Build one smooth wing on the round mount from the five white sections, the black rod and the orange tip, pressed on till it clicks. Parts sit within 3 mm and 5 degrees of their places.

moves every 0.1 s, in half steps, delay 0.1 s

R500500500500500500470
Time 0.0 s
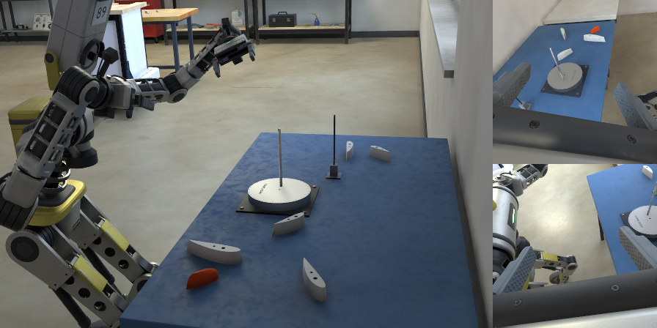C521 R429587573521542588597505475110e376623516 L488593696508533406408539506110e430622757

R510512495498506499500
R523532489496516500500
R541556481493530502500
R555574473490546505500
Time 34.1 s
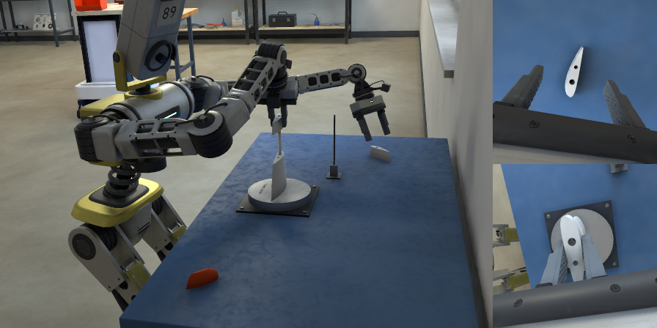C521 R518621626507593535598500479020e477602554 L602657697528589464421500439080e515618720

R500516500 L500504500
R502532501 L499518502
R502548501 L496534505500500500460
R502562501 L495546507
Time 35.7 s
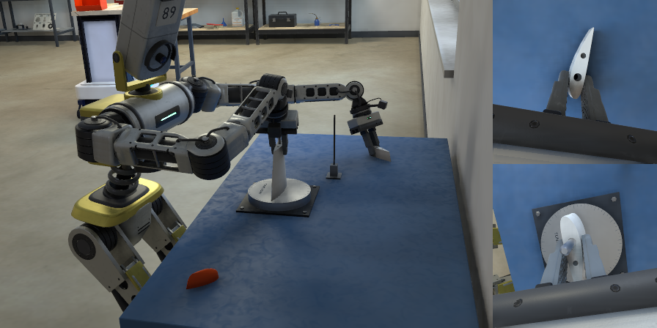C521 R518640626507593535598500479020e476613551 L600672699528589464421500439017e513623722

L500478500
L502458501
L502448501
L500452500
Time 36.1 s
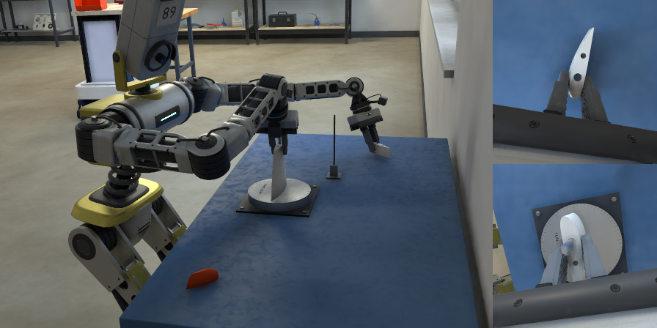C521 R518640626507593535598500479020e476613551 L600666699528589464421500439017e513620722

L500470500
hold
hold
hold
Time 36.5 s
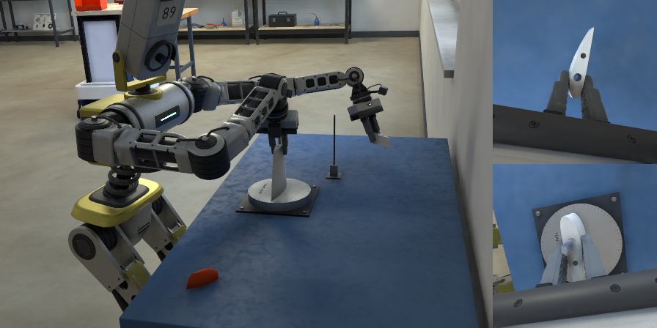C521 R518640626507593535598500479020e476613551 L600660699528589464421500439017e513619722

hold
hold
R502502501500500500524
hold
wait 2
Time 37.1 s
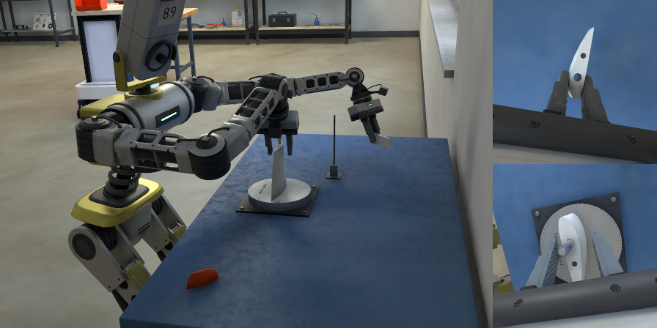C521 R518641626507593535598500479044e476613551 L600660699528589464421500439017e513619722

R498488495 L494490493500502500500
R496466488 L480472484500506500500
R490450469500502500500 L466448472500510500500
R480446444500506500500 L453428459500514500500
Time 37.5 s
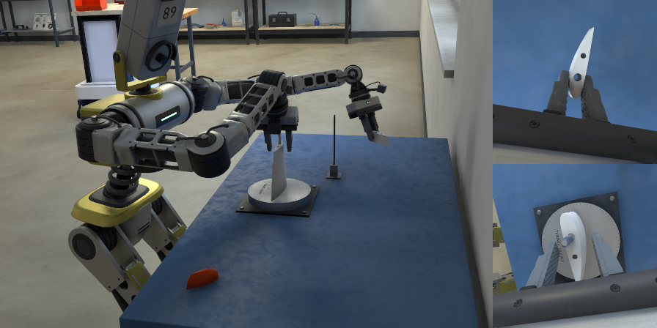C521 R517635623507593535598500479044e475610549 L596655696527589463418501442017e511618725

R469466418500512500536 L442416449499518502500
R456500400500516500500 L435408446499522502500
R451526392500520500500e433536405 L434404443497524501500
R450532388500522500500e420542406 L434402443498526499500
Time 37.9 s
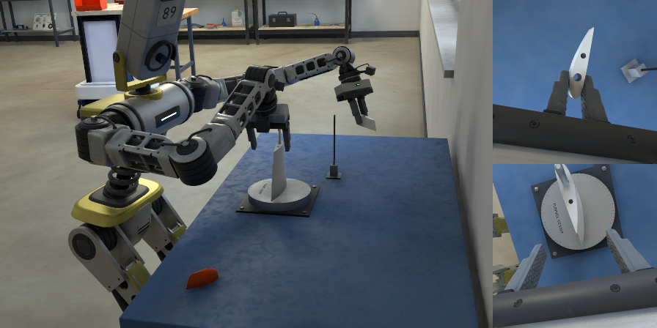C521 R509633603512593534595500467080e465612531 L583636684521589459411500455017e509613728

R450534388500524500500 L434404443500528500500
R450532388502526501500 L432404441499530502500
R450534388502526501500 L428410437499530502500
R450532388499526502500 L422418435499530502500
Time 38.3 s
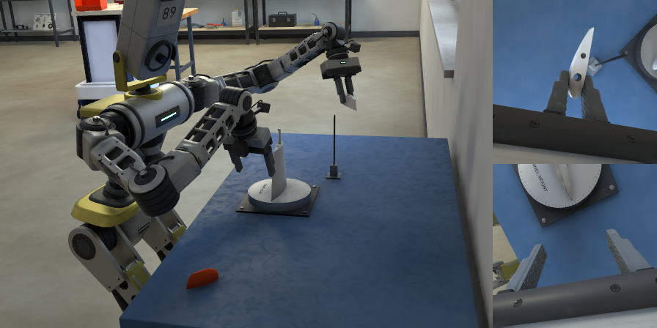C521 R498639579519593533587500450080e443619514 L569615672512589456403500475017e512609725

R449532389499526502500 L416436428499530502500
R450532388500526500500 L410458422500530500500e506478489
R450532388500526500500 L405484418500528500500e501480496
R449532389500526500500 L402508419497526501500
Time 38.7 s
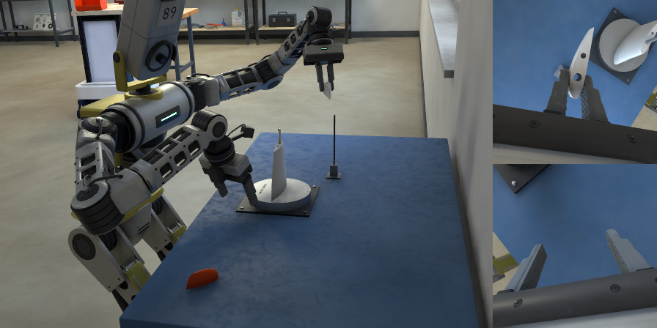C521 R488646555525593528575500434080e416621505 L550606656503589455400501496017e514604722

R451532390500524500500 L404530419497526503500
R450530388500524500500 L406540420499526502500
R451530390500522500500 L412542422499522502500
R454528395500518500500 L418542427499518502500
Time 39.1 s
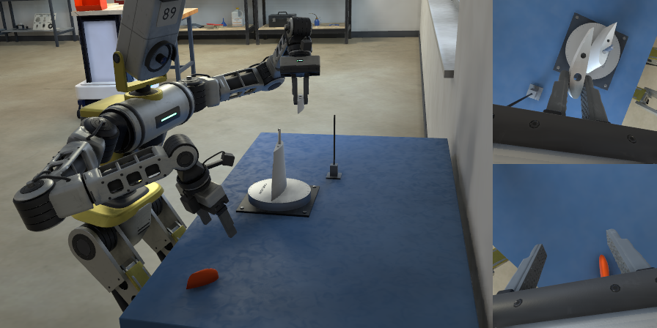C521 R477653531530592524563500422080e391615505 L530613639494589455401501514017e516607719

R460524413500512500500 L432536441499514502500
R469518435500508500500 L451528458
R483512460 L471518474497504501500
R494504483
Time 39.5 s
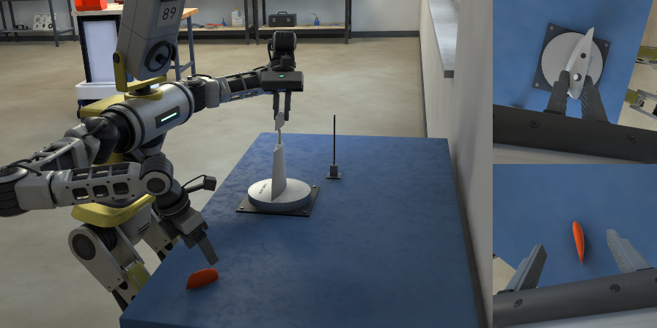C521 R470657517532592523558500418080e381610508 L519619629491589455402500520017e519609715

hold
R500500500
hold
L500502500
L501506498
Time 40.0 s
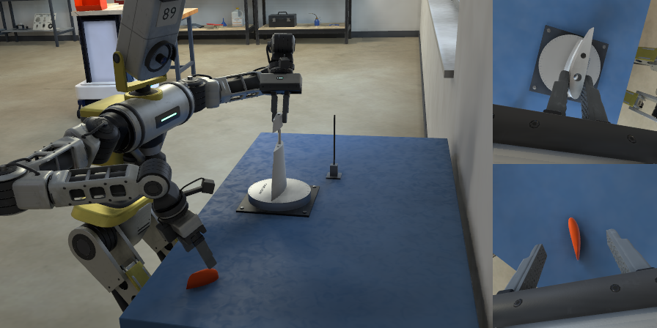C521 R470657516531592522558500418080e381610508 L518619629490589455402500521017e519609715

L501508498
L501510498
L500512500
L500514500
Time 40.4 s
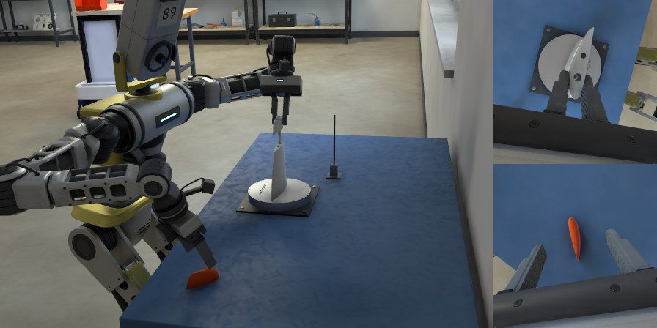C521 R470657516531592522558500418080e381610508 L518622629490589455402500521017e519610715

L500524500
R499500502500498500500 L500538500
R499500502500496500500 L499544502
L500540500
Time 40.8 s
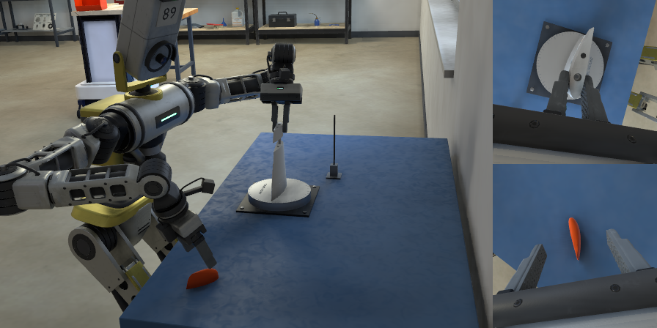C521 R470657517531592523559500419080e381610508 L518629628490589455402500521017e517613717

L500528500
L499514502
hold
hold
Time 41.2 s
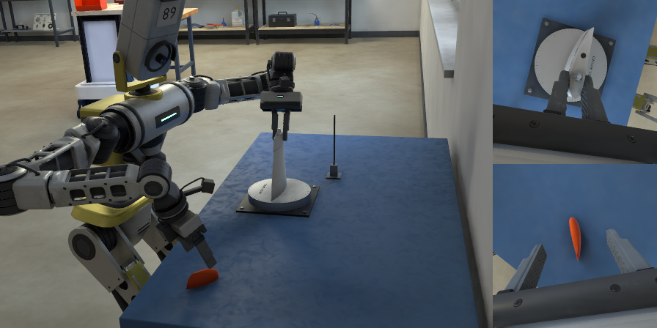C521 R470657516531592523559500419080e381610508 L518632628491588454402500521017e516614719

L500502500502500501524
hold
L500500500
hold
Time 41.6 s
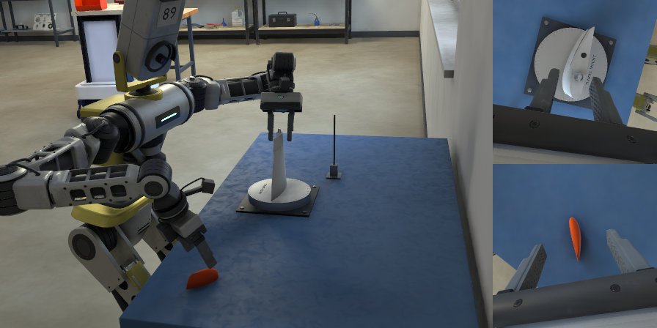C521 R470657517531592523559500419080e381610508 L518632629490589455402500521041e517614718

R502502501 L501496503
R504518501 L503480510
R505536504500500500460 L505460521500498500500
R508548507500500500460 L507438539503488499500
R509552510500500500461 L510422555504478500500
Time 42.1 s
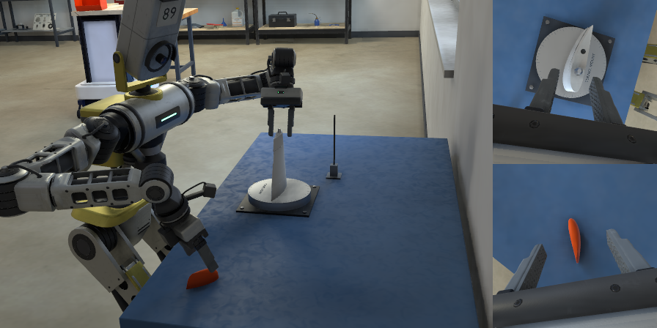C521 R471662517531592523559500419060e382612507 L519627632491589455402500519041e516611720

R506544507 L511416573509466499500
R505532504 L511418585513456500500e476458531
R503520503 L511422591515448501500
R502512501498500499464 L511426590514446503500
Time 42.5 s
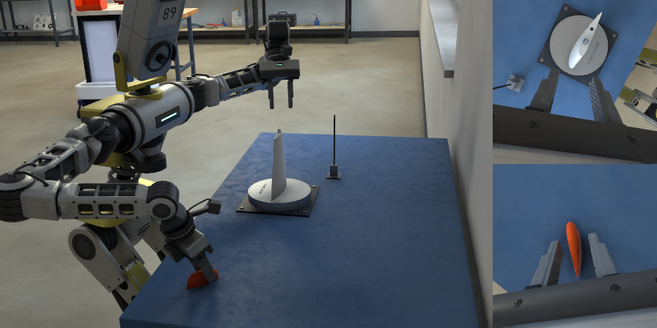C521 R473671519531592523559500419036e384613507 L521609648503592460400500492041e511603726

L511442573512454502500e481466516
R498502499 L508458552507466503500e482470515
L508468541507472503500e477466517
L511470540507472503500e467454520
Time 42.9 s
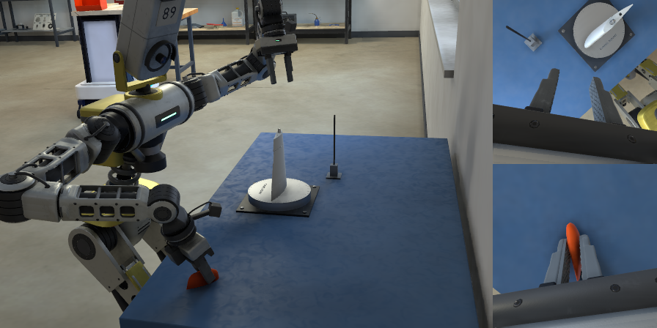C521 R473671519531592522559499419015e383613507 L523597662512594469408500462041e507596729

L529474543509464503500e462452522
L553482546511454506500e470454512
L572506531510448508500e485464499
L581540500510444508500e506474483
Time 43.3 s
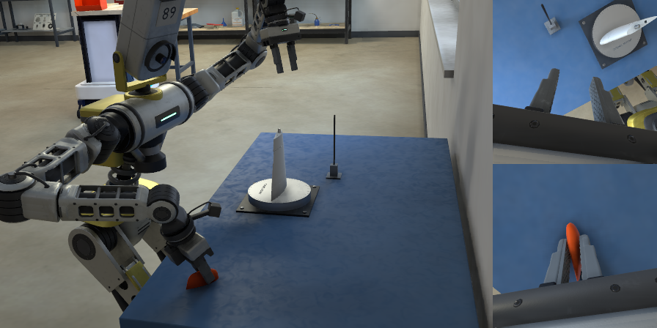C521 R472671519531592522559499419015e383613507 L531593671516597480423500437041e501586732

R500490500 L585564472511442511500e525480467
R500468500 L582576458508444512500
R502450501 L577578454507450509500
R502446501 L570574456505458508500
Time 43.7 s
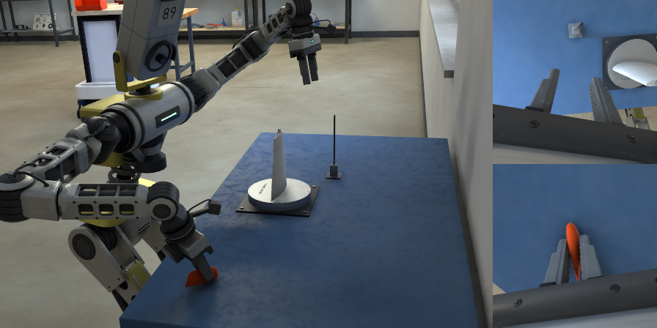C521 R472666519531592522559499419015e383612507 L551608665513599494458500409041e507583723

R500460500 L558562460502468505500
L543548469501480503500
L527530478
L512514490500498500500
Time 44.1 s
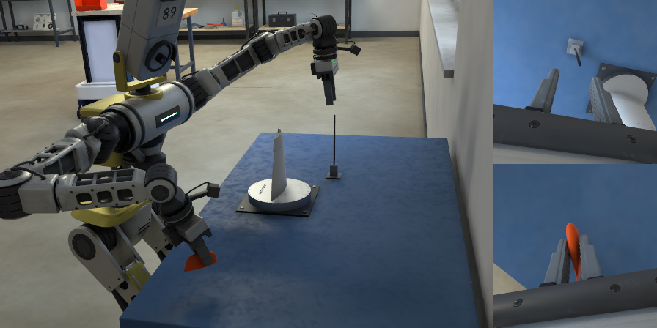C521 R472660518531592522559499419015e383612507 L560618659510599498474500403041e513583715

L503504497
hold
hold
L501514498500500500481
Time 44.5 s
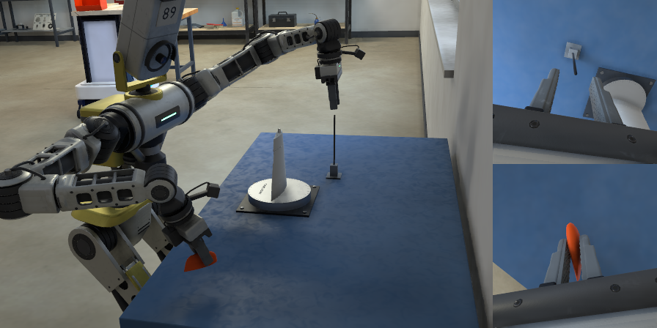C521 R472661518531592522559499419015e383612507 L561619658510599498474500403041e513583715

L503528499
L503530499
L503524499
R500498500 L501518498498500499500
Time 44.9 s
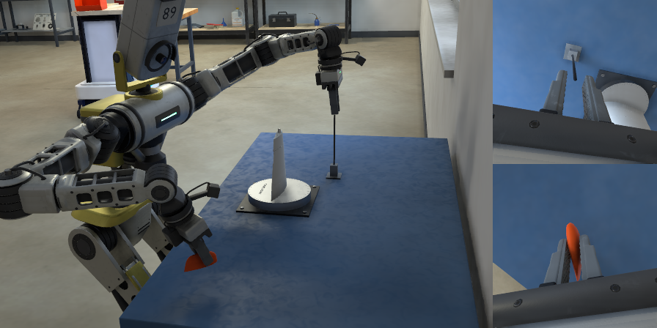C521 R472661519531592522559499419015e383612507 L561624658510599498474500403022e514585716

L501512498
L500506500
hold
hold
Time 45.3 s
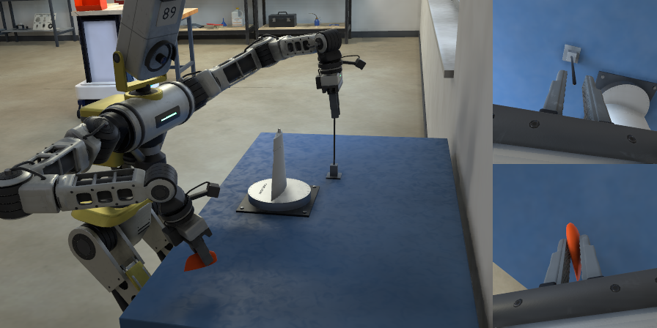C521 R472660519531592522559499419015e383612507 L561626658510599497474500403022e514586716

L500500500500500500478
hold
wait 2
L500498500
L500482500
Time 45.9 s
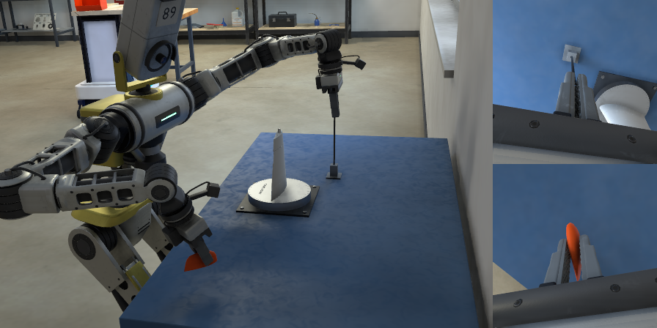C521 R472660519531592522559499419015e383612507 L561626658510599497474500403003e514586716

L500464500e496480492
L500448500
R500500500 L500442500
L500446500
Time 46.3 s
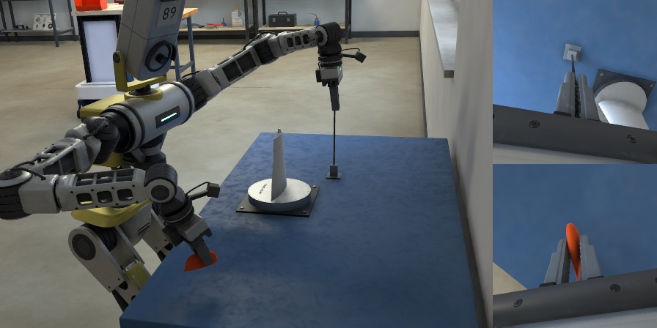C521 R472660519531592522559499419015e383612507 L561617658510599497474500403003e513582714

L500458500
L500478500
L500494500
hold
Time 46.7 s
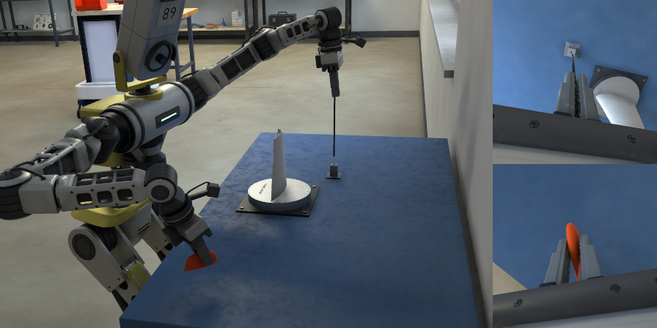C521 R472660519531592522559499419015e383612507 L561610658510599497474500403003e513580713

hold
L487482489500506500500
L473460479500516500500
L457436467501528498500
L446420456500538500500e486452474
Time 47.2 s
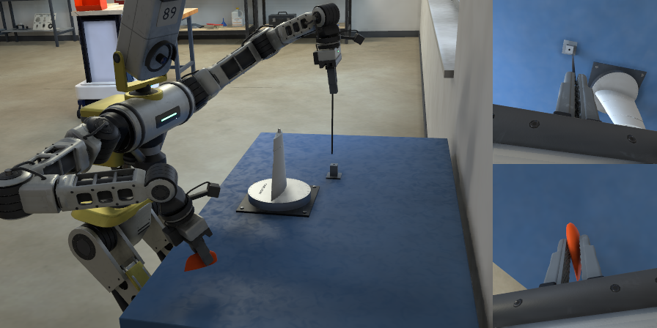C521 R472660519531592522559499419015e383612507 L558604655510599496467500406003e513576710

L438410449500550500500e472430466
L432406447500556500500e462420460
L430406446500560500500e467434456
L429408444500560500500e471444451
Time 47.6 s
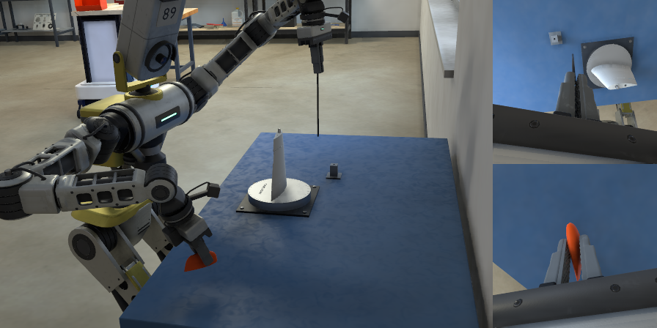C521 R472660519531592522559500419015e383612507 L544585644509599493435500424003e506562702

L422420439500560500500e470450448
L416436434500556500500e474460450
L417474435500548500500e485478465
L426512440499538502500e496492482
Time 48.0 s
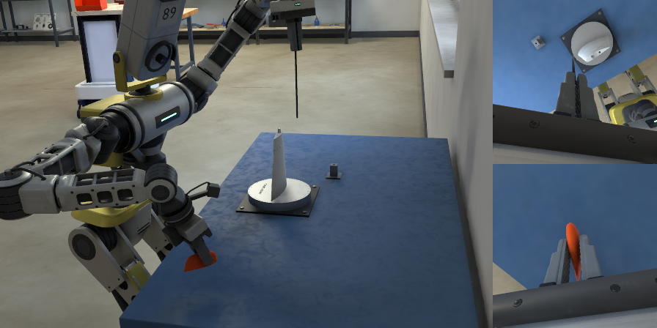C521 R472660519531592522559499419015e383612507 L527569631505599490409501459003e501553692

L445534458499524502500
L467534475499512502500
L485520488
L497508497498502499500
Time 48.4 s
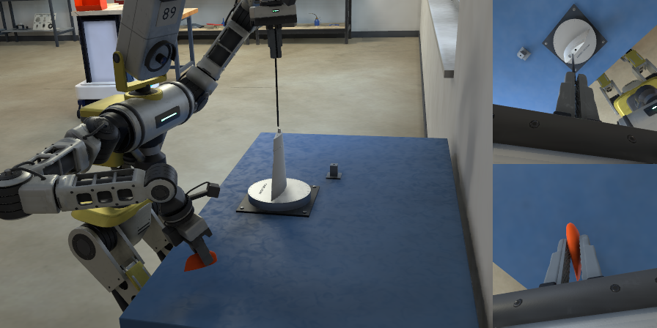C521 R472660519531592522559499419015e383612507 L517575623503599489404500474003e502553691

L500502500
hold
L501500498
L502504494
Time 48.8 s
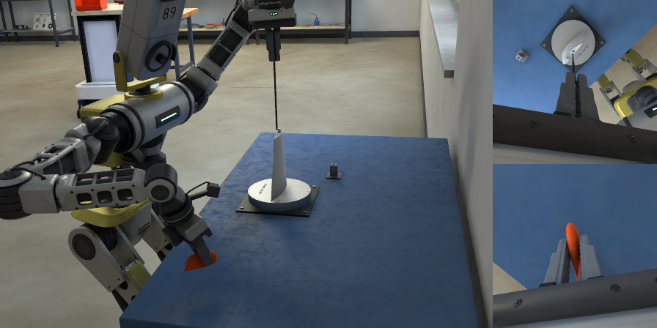C521 R472660519531592522559499419015e383612507 L517576622503599489403500474003e502554692

L503510491
L503514493
L501514496
L500514500
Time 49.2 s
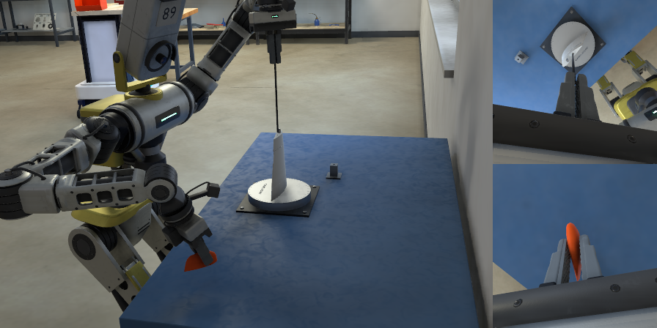C521 R472660519531592522559500419015e383612507 L517578621503599489403500474003e503554691

L500514500
L500514500
L500512500
L500508500
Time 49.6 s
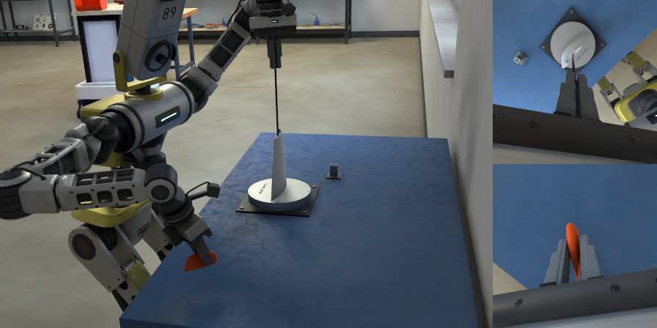C521 R472660519531592522559499419015e383612507 L517581621503599489403500474003e503555692

hold
hold
hold
L500516500
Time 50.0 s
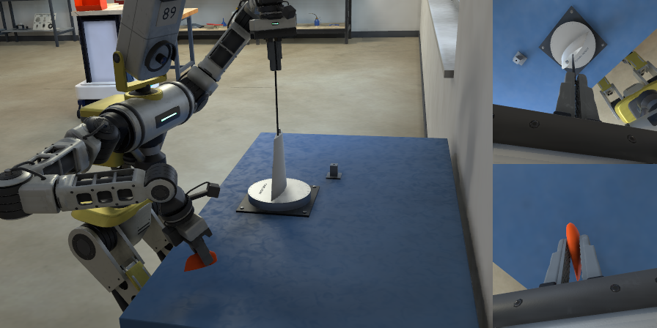C521 R472660519531592522559499419015e383612507 L517582621503599489403500474003e504555692

L500532500
L502546501
L499554502
L499558502e509514516
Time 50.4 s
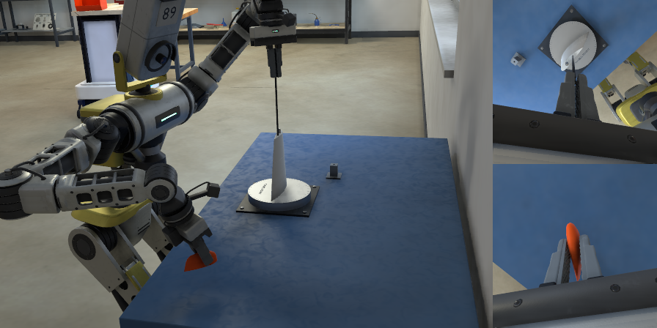C521 R472660519531592522559499419015e383612507 L517589621503599489403500474003e506558695

L500556500
L500556500
L502558501
L500556500
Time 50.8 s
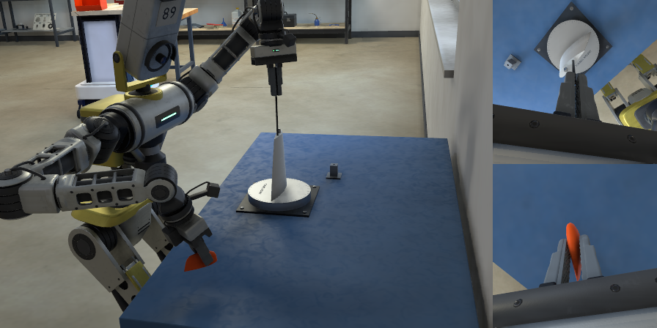C521 R472660519531592522559499419015e383612507 L517602621503599489403500474003e508562698

L500556500
L500556500
L500558500e509514505
L500556500e507512503
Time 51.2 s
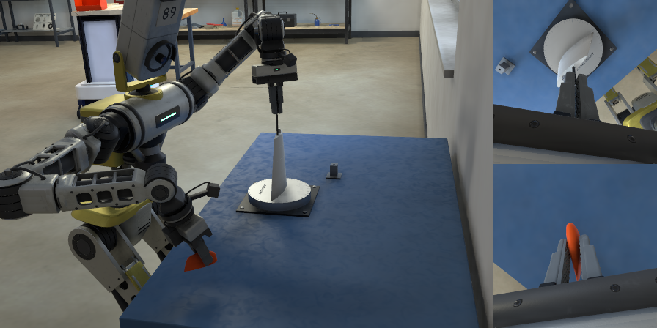C521 R472660519531592522559499419015e383612507 L517614621503599489403500474003e511566699

L500552500e509514503
L500542500e508512501
L500530500
L500516500
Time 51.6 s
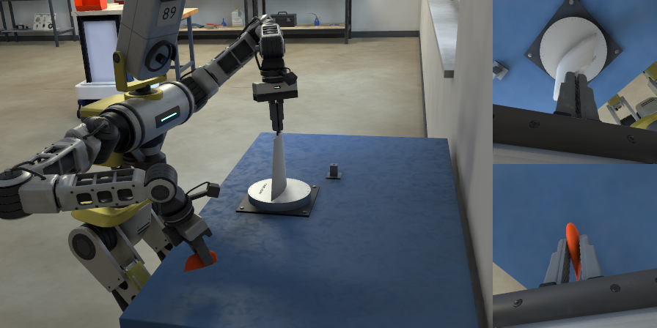C521 R472660519531592522559499419015e383612507 L517624621503599489403500474003e512568699

hold
hold
hold
L500502500500500500514
L500502500500500500511
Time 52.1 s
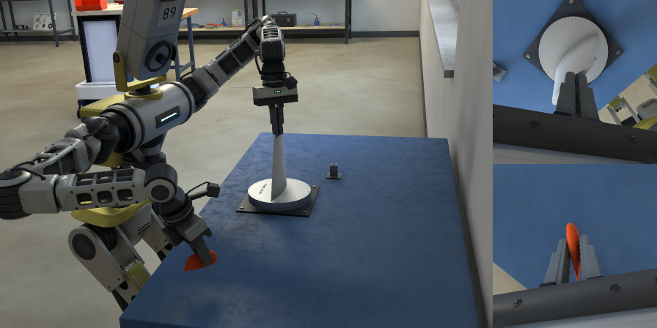C521 R472660519531592522559499419015e383612507 L517625621503599489403500474006e513568699

L500500500
hold
R505496510500498500500 L500488500
R513486528500496500500 L500470500
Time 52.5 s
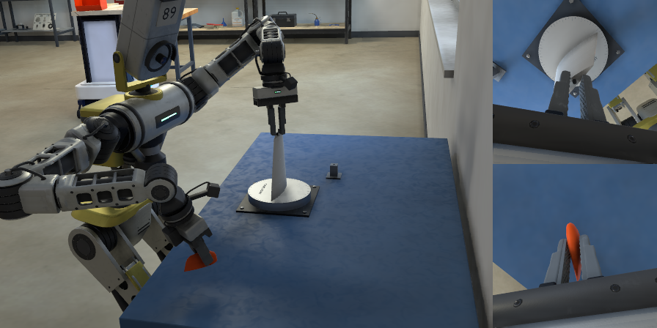C521 R472660519531592522559500419015e384612507 L517625621503599489403500474014e513568699

R523474553500492500500 L492452510496500499500
R533464576500490500500e552518487 L475440527490500498500
R540456594500486500500 L458434544484500496500
R545452602500482500500 L447432555479500494500
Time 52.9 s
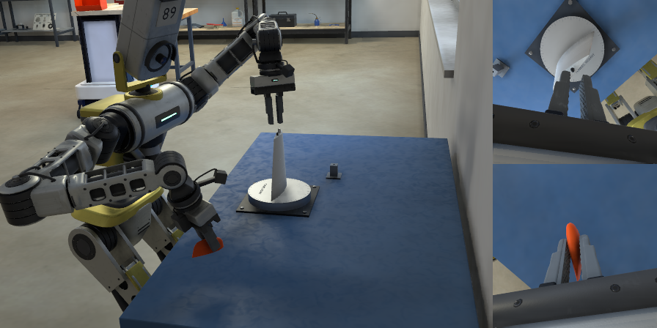C521 R478654532530592524564499423015e394616505 L513614625504599484403500474014e508567708

R546452605502478501500 L444434558479500494500
R546450607502478501500 L449440556482500496500e459520575
R544450606500476500500 L457452546486500497500e465516555
R544452606500476500500 L465464536492500499500e479514535
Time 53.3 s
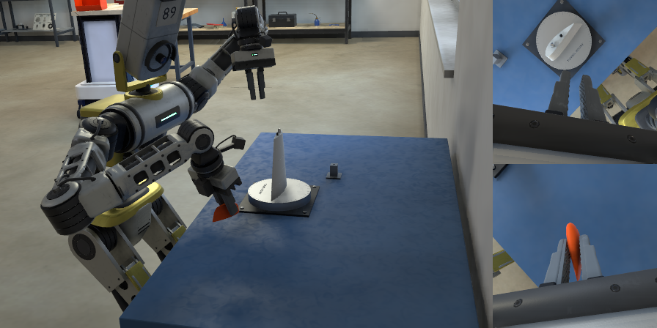C521 R488644554525592529575500434015e420620505 L502601636509595469403501474014e500571723

R546450607500476500500 L479478522e494510515
R546450607501476498500 L492492510
R545450604503476499500
R545450604502476501500 L500500500
